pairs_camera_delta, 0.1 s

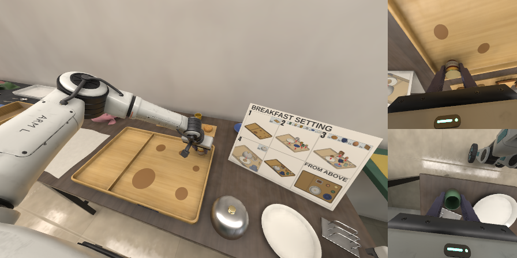R 452 397 346, 0 76 64, -96 -19 23, 47. L 39 110 681, 17 44 88, -92 -24 30, 43. Base. Head 17 40. Camera 1376, 0 -76 -64

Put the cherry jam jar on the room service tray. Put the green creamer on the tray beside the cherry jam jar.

R: position x=+0 y=+0 z=+0 rotation rx=+0.0 ry=+0.0 rz=+0.0 grip=-5 | L: position x=+0 y=+0 z=+0 rotation rx=-0.1 ry=+0.0 rz=+0.0 grip=+21 | base forward=+0 left=+0 turn_left=+0.0 | head pan=-0.2 tilt=+0.0
